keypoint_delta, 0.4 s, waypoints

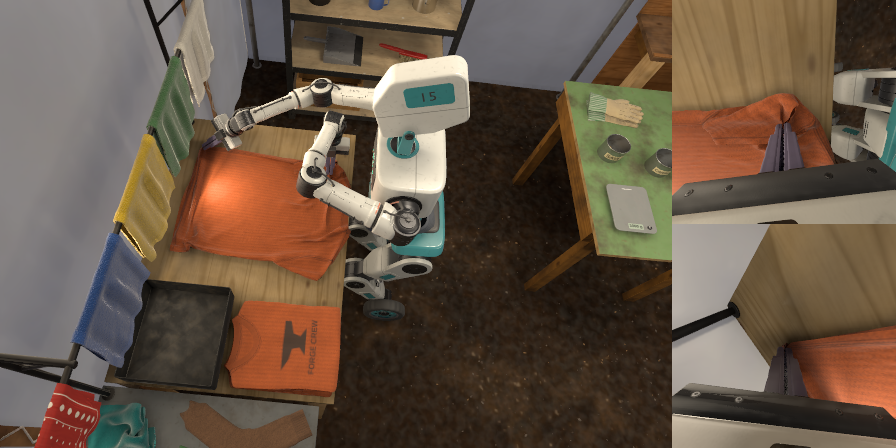R -435 1479 1090, -69 72 7, 49 53 -69, 2. L 57 1478 989, -2 99 -14, 100 1 -6, 3. Base. Camera 2304, 5 89 45, 100 -6 0

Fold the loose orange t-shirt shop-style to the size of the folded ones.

R500500501501501495497496501 L498492500498500501507500501 B500500500
